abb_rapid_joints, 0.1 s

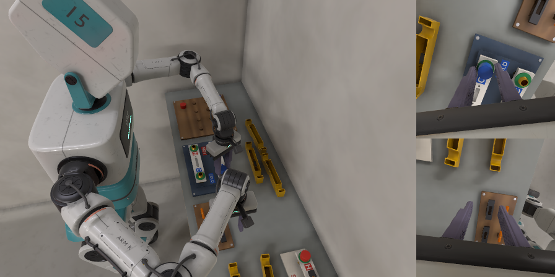R joints 89 50 -95 111 -93 85 -36, 428 -217 108, 0 0 -100, -99 -12 0, 53. L joints 83 22 -97 96 -97 82 -162, 441 61 60, 0 0 -100, -83 -56 0, 39. Torso joints 387. Base. Camera 325 -643 991, 6 68 -73, 99 -10 -2
T_ROB_R: MoveAbsJ [88.6,50.4,-94.7,110.6,-92.8,84.9,-36.4], vmax, fine, tool0;
T_ROB_R: g_MoveTo 53.1;
T_ROB_L: MoveAbsJ [83.4,22.5,-96.6,95.7,-96.8,81.6,-162.1], vmax, fine, tool0;
T_ROB_L: g_MoveTo 38.7;
Set_torso [386.9];
Set_base [0.0,0.0,0.0];

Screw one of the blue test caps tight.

T_ROB_R: MoveAbsJ [88.4,50.4,-94.8,110.6,-93.0,84.8,-36.4], vmax, fine, tool0;
T_ROB_L: MoveAbsJ [83.2,22.5,-96.7,95.8,-97.0,81.3,-139.5], vmax, fine, tool0;
T_ROB_L: g_MoveTo 44.8;
Set_torso [388.4];
